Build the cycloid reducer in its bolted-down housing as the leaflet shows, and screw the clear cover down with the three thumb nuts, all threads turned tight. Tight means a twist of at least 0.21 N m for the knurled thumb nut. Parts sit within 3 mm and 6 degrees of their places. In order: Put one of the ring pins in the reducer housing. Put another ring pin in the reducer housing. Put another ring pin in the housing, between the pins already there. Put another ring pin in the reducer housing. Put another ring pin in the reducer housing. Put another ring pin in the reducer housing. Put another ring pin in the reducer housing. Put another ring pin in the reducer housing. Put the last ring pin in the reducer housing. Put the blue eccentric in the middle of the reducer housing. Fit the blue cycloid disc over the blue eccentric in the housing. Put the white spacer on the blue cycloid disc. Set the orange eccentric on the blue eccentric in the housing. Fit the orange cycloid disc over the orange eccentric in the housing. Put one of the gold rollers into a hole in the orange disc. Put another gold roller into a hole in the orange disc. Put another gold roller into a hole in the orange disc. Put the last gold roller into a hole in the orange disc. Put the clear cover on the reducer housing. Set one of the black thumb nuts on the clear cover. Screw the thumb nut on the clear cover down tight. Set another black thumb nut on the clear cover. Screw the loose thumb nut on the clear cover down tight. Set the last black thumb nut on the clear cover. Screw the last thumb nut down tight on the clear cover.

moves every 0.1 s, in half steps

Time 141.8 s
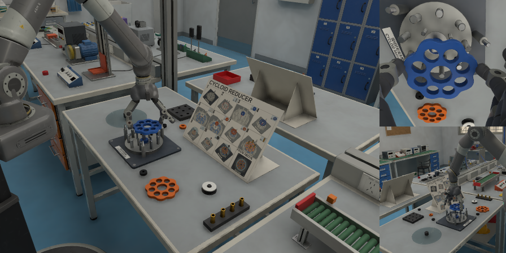C529 R455652527503600497591499542111t500429676i530597676m500563678r470607671e393508507

R462512522500458500500
R481528511500476500500
R493534505
R498530501501498502500
R500518500
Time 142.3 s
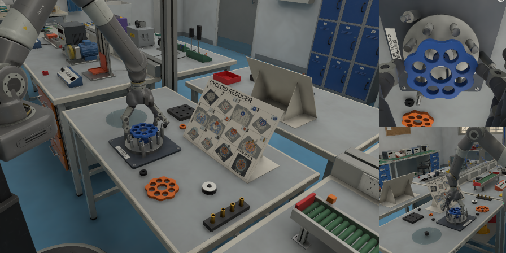C529 R451659530503600497582499557111t500429676i530597676m500563678r470607671e395510509

hold
R500500500
hold
hold
R500500500
R500504500502498499500
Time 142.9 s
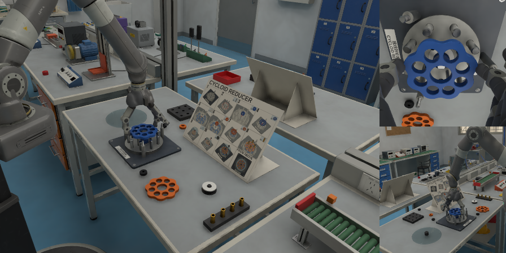C529 R451660530503600498582499557111t500429676i530597676m500563678r470607671e395510509

R503506500
R502508499
R500510500
R498510501
R500510500
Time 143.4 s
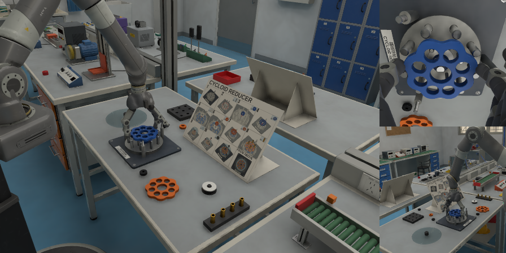C529 R451662530503600498582498557111t500429676i530597676m500563678r470607671e397511509

R500510500
R500510500
R500510500
R500510500
R500508500
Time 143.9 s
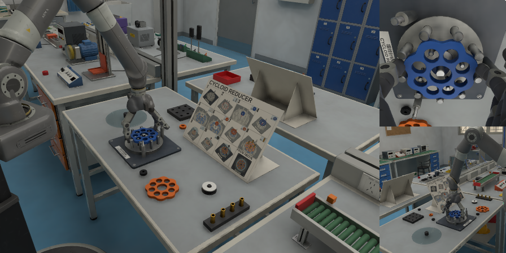C529 R451665530503600498582498557111t500429676i530597676m500563678r470607671e398513510

R500508500
R500510500
R499510498
R499510498
R500510500
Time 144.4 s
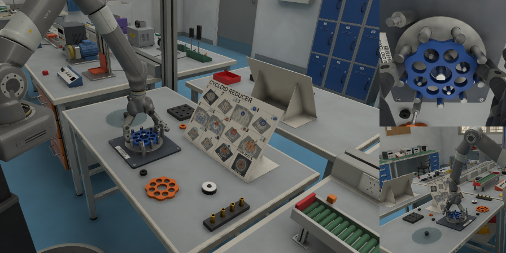C529 R451668530503600498582498557111t500429676i530597676m500563678r470607671e400515511

R500510500
R500510500
R500510500
R500508500t500510501m500486500r500501500
Rt500501500m500500501
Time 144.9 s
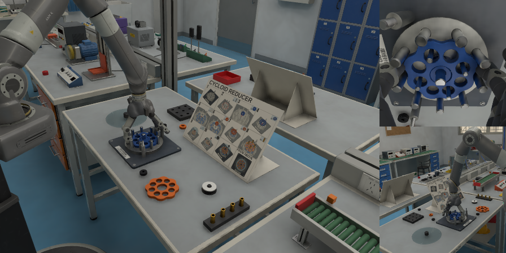C529 R451671530503600498582498557111t500429676i530597676m500563678r470606671e401517512

R500500500t500498500m500501500
Rt500498500m500502500r500500501
Rr500500501
Rt500499500r500499501
hold
hold
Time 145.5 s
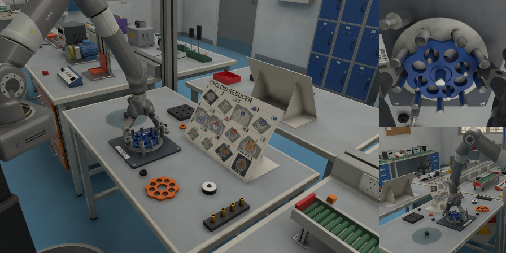C529 R451671530503600498582498557116t500426676i530597676m500566678r470606672e401517512

R500490500i500512493m500505500r500509494
R500476500t500501500i500520488r500510493
R499454498i500520487
R499438498i500513490r500507494
R500432500i500506495r500506495e465462478
